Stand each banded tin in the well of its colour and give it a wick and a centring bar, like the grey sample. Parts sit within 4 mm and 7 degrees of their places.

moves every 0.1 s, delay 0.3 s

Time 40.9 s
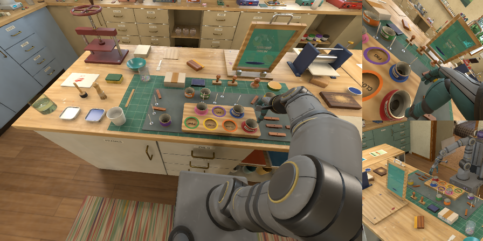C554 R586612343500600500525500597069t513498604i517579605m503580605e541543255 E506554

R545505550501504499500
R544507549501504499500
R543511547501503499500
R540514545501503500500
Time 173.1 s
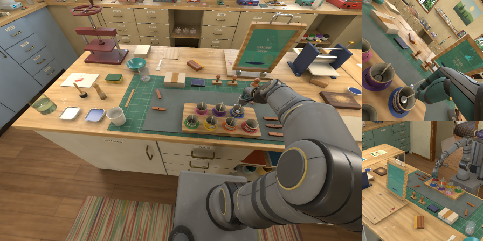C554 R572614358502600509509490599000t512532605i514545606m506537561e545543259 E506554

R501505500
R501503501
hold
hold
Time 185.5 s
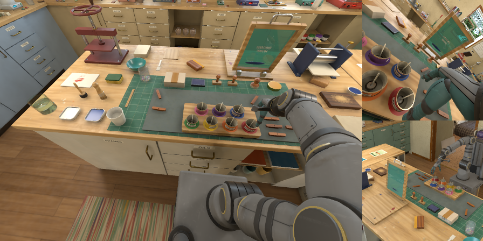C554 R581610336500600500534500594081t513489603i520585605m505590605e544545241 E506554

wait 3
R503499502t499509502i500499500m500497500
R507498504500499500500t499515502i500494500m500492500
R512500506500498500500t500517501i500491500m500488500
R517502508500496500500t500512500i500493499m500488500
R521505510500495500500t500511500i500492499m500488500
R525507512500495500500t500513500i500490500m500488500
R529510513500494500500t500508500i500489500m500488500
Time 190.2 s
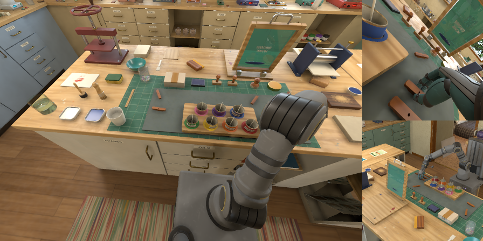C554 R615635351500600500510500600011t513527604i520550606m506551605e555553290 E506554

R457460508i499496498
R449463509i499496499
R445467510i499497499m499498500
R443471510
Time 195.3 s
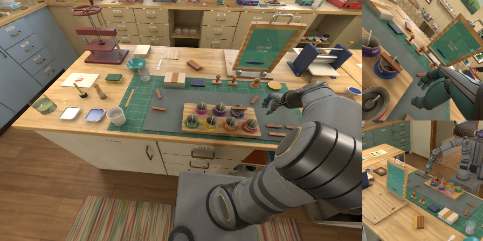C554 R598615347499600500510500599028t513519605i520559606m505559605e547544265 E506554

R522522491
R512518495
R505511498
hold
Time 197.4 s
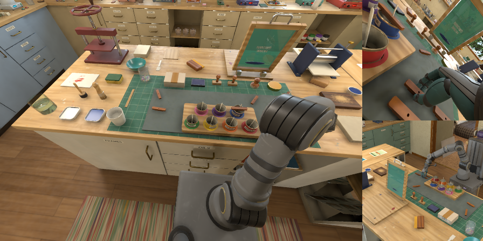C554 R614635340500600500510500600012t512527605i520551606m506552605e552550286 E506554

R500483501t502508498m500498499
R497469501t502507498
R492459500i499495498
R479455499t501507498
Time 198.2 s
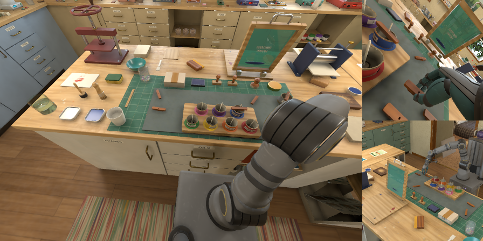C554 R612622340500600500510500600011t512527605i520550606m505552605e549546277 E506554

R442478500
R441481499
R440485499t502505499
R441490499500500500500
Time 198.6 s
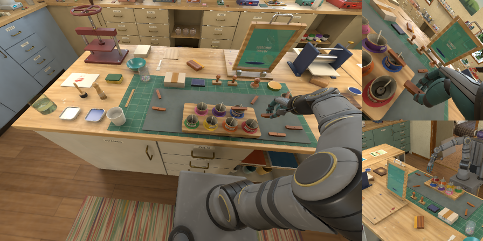C554 R594611340500600500510500600012t512527604i521551606m505553605e550544253 E506554

R444495499
R453502500
R463508500
R476512500
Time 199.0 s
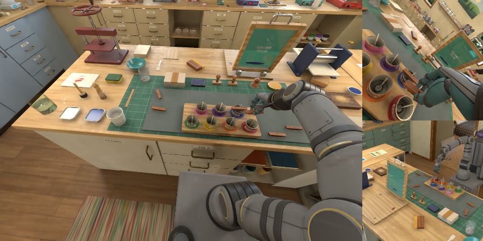C554 R574605339500600500510500600012t512527604i521550606m505552604e548546240 E506554

R488514500
R496510501
hold
hold
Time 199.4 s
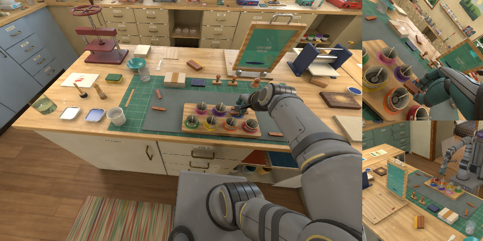C554 R559607339501600500510500600012t513527604i521550606m505552604e545546237 E506554

hold
hold
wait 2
R501503501500505500500
R501506501500510500500
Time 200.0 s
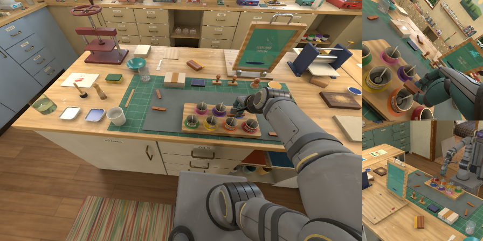C554 R558610339500600500510500600012t513527604i521550606m505552604e545546237 E506554

R501511500500510500500
R500515500
R501519500
R501523500
R501522501
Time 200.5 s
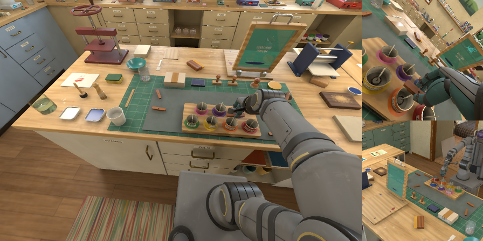C554 R558611339500600500518500598012t513527604i521550606m505552604e543546238 E506554

R500518501
R500513501
R500509500
R501506500
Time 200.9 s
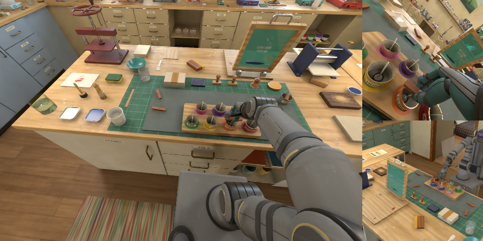C554 R558618339500600500519500598012t513527604i521550606m505552604e543545240 E506554

R501504501
hold
hold
hold
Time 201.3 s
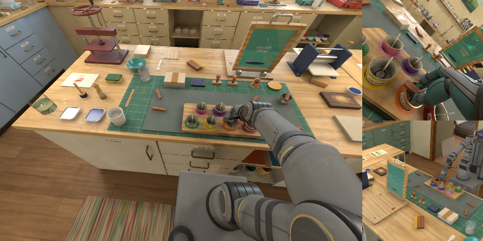C554 R558622339500600500519500598012t513527604i521550606m505552604e543545241 E506554

Rt501503499i499498499m500499500
R500499500t499500500i500499500m500499500
Rt500499500i500501500m500501500
R501496500t500498500i500502500m500502500
R501490501t501498500i500503500m500503500
R501480501t500497500i500503500m500504500
R501467501t500495500i500508500m500506500
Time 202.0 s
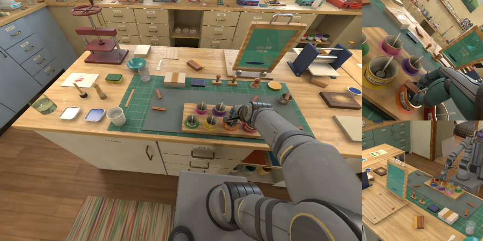C554 R558623339500600500519500598014t512526605i521551606m505553605e543545241 E506554

R505458500m500504501
R521462497499499500500i499504500
R540474493499498500500
R556490490499497500500
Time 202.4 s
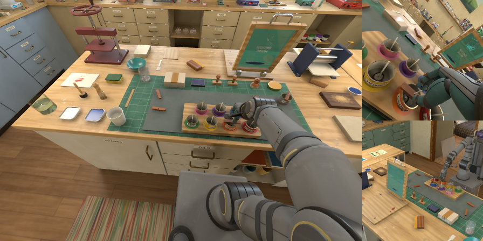C554 R558617339500600500519500598021t512523605i521555606m505557605e543546239 E506554

R562501489500497500500
R563509488500497500500
R563513488500497500500e519498513
R562518488500497500500
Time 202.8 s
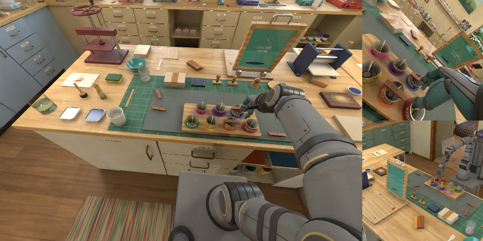C554 R569606337500600500517500598027t512520604i520559606m505559606e545546237 E506554

R560521489500497499500
R555524490500498499500
R550525491500498499500
R541526492500498499500e519501524
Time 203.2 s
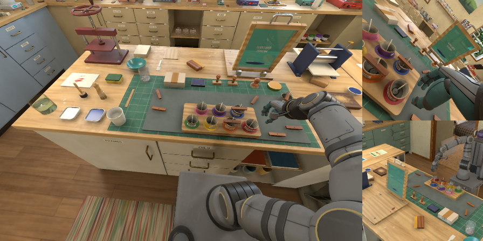C554 R591610332499600500513500599027t512520604i520559606m505559606e551546241 E506554

R532527494
R521526496
R511523498
R504516499
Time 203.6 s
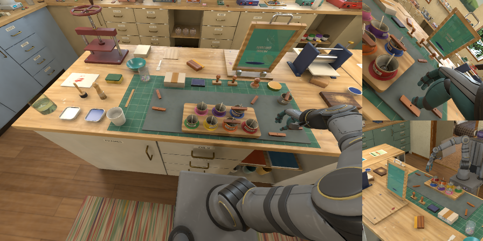C554 R608619329499600500510500599027t512520604i520559606m505559606e556545251 E506554

hold
hold
hold
R500503501
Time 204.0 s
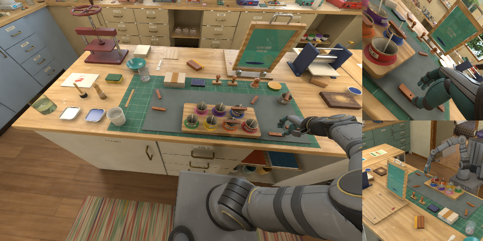C554 R613627328500600500510500600027t512520604i520559606m505559606e564547251 E506554

R500508501
R500513501
R500516501t501504500i500495500m500497500
R500515501t501506500i500493500m500494500
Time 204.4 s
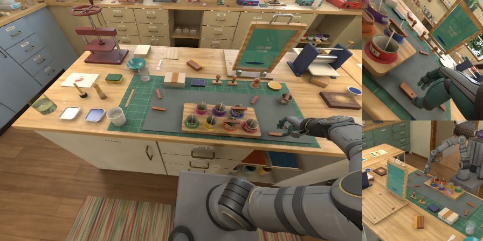C554 R613628328500600500510500600027t512520604i520559606m505559606e565547250 E506554

R500514500i500493500
R500510500t500505500i500492499m500494499
R500506500t500504500m500494499
R500503501t500502500i500499500m500495500
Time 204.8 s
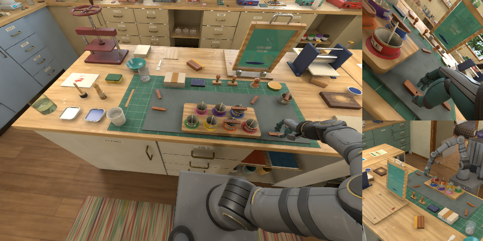C554 R613633328500600500510500600019t513524605i520554606m505556606e568549250 E506554

Rt500502499i500498499m501500500
Rt501507498i499496499m500499499
Rt501511497i499494498m500498498
Rt501512496i499494498m499496498
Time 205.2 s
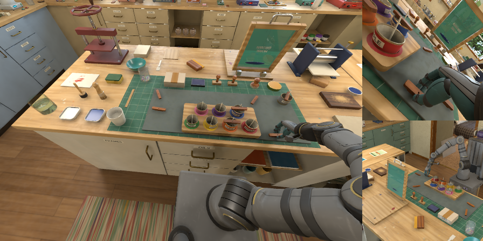C554 R613635328500600500510500600013t513525605i520550606m505551606e570550250 E506554

R500498501t501511497
R500490501t501509498
R498479501t501507498i499495499m500497499
R491465503t501507498
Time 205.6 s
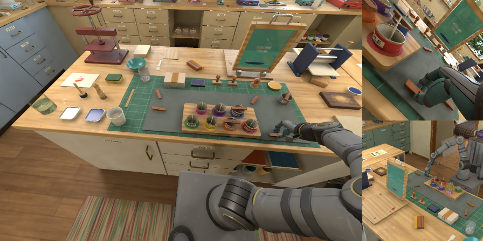C554 R613635328500600500510500600011t513527604i520550605m505551605e570550250 E506554

R483455505t501506498i499496499m500498499
R473457508
R467464509e470493493
R463470510t501506499e483499480
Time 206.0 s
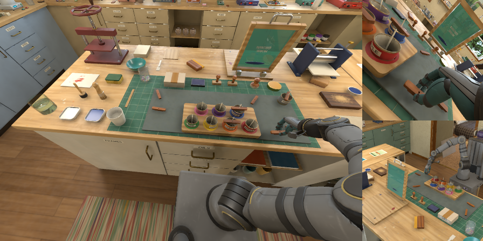C554 R611627328500600500510500600011t512527604i520550606m505551605e565548250 E506554

R457470512
R451471514m500499500
R450478515
R456487513
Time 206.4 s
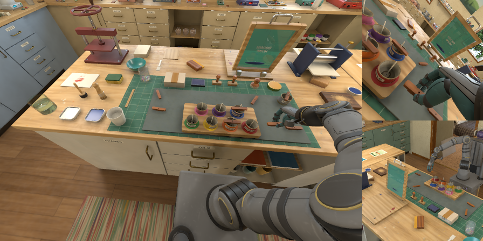C554 R601615331500600500510500599012t512526604i520549606m505551605e554545249 E506554

R469499509
R482507506
R492508503m500498499
hold
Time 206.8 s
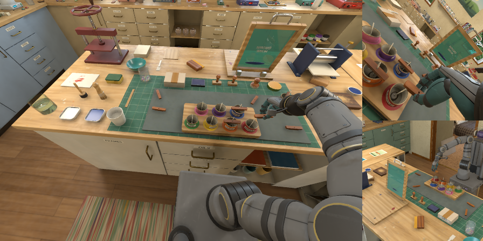C554 R584608336500600500510500599012t512526605i520549606m505552605e550545242 E506554

hold
hold
hold
hold
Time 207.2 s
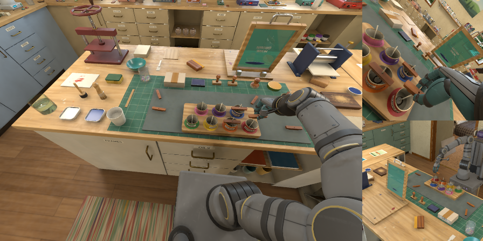C554 R581610337500600500510500600012t512526605i520549606m505551605e549545241 E506554

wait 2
R501503501500505500500
R501506501500510500500
R500511501
R500515501500505500500t502506499
R500520500
R501522500
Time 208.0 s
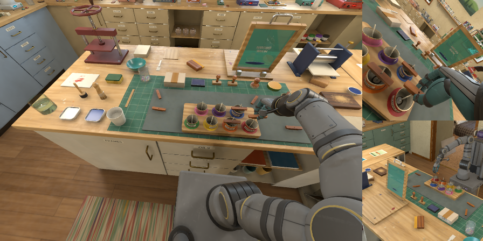C554 R581611337500600500514500599012t512526605i520549606m505551605e549545241 E506554

R501521500
R501518501
R501514501
R500510501
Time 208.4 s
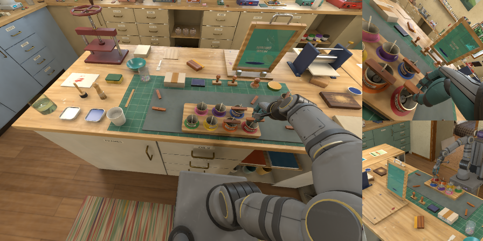C554 R581617337500600500519500598012t513526605i520550606m505551605e548545243 E506554

R500506500
R500504500
hold
hold
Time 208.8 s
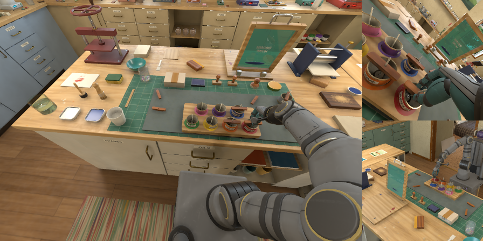C554 R581622337500600500519500598012t513526605i520550606m505551605e549544245 E506554

hold
hold
Rt501503499i500498499m500499500
R500499501t499500500i500499500m500499500
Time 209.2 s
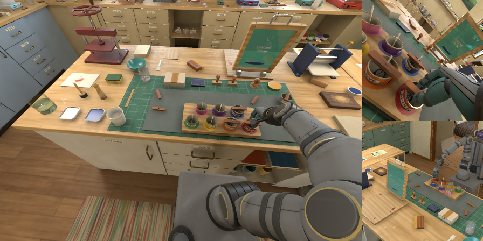C554 R581623337500600500519500598012t513526605i520550606m505551605e549544246 E506554

Rt500499500i500501500m500501500
R501496501t500498500i500502500m500502500
R501490500t500498500i500503500m500503500
R501481500t500497500i500503500m500503500
R501468501t500494500i500508500m500507500
R504459501t500496500m500505500
R521463501499499500500
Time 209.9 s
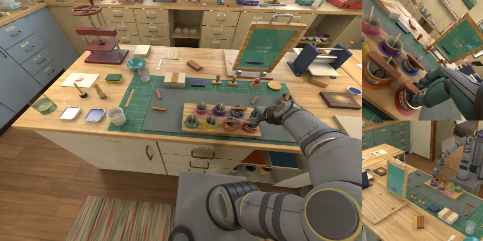C554 R581622337500600500519500598016t513524605i520552606m505553605e549544245 E506554

R541475501499498500500
R556492502499497500500
R562505502500497501500
R562513501500497500500t500500499
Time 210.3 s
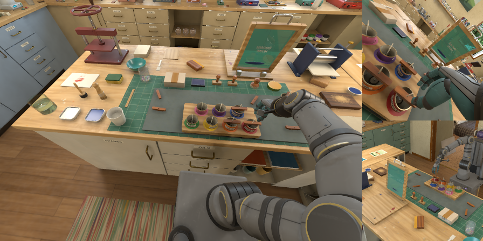C554 R583610337500600500519500598027t512520605i520559606m505559605e548545242 E506554

R563514501i500499499e490504586
R563515502501497498500
R563519502501497498500
R559525502501497499500
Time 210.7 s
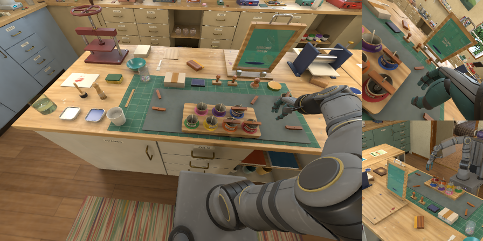C554 R603609337498600499515501599027t512520605i520560606m505559605e550543257 E506554

R554527501501497500500
R544528500
R534527500500498500500
R520523500
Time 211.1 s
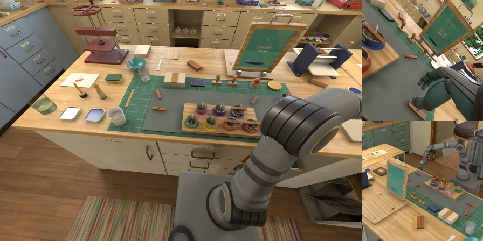C554 R624615337500600499512501599027t513520604i520559605m505559605e553550285 E506554

R510518500
R503511501
hold
hold
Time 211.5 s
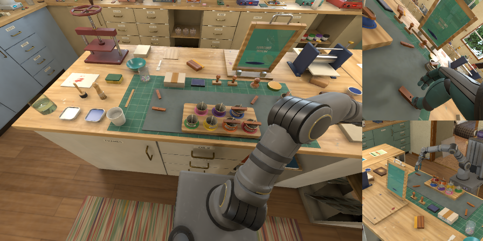C554 R637625337499600499509501600027t513520604i520559605m505559605e564559294 E506554

R500500500
hold
hold
hold
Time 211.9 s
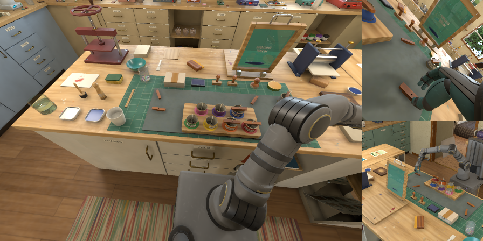C554 R638628337500600499509501600027t513520604i520559605m505559605e565560295 E506554

R500503500
R500508500500501500500
R500513500
R500516501t500502500i500499500m500497500
R500515500t500504500i500496500m500495500
R500513500m500495500
R500509500t500503500i500496500m500495500
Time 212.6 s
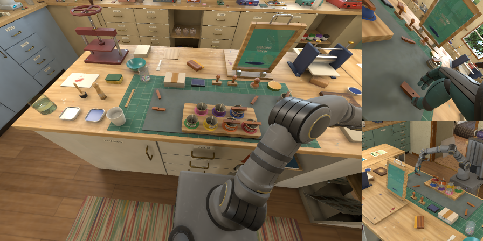C554 R638630337500600500510501600027t513520604i520559605m505559605e565560295 E506554

R500506501t500503500i500496500m500495500
R500504500t500503500i500496500m500501500
Rt500503500i500496500m500502500
R500500500t500503500i500496500
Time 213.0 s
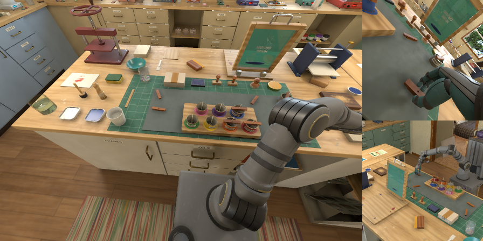C554 R638634337500600500510500600019t513523604i520555605m505554605e566561296 E506554

Rt500499500i500501500m500499500
Rt500503499i499499499m500497499
Rt501507498i499497499m500495499
Rt501511497i499495499m500495498
